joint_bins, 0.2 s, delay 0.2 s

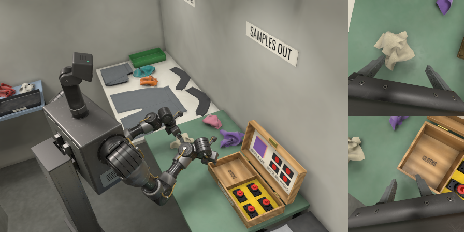R joints 17 -7 -8 99 42 -94 -58, 566 -187 134, 39 18 -90, 42 -91 0, 50. L joints 23 -6 -14 85 -8 -90 9, 596 104 109, 31 -8 -95, -26 -97 0, 110. Torso joints 926. Base. Camera -259 -1033 1376, 47 64 -61, 76 -65 -9

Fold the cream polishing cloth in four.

125 130 126 135 129 125 129 116 126 128 127 135 128 123 129 255 128 149 129 145
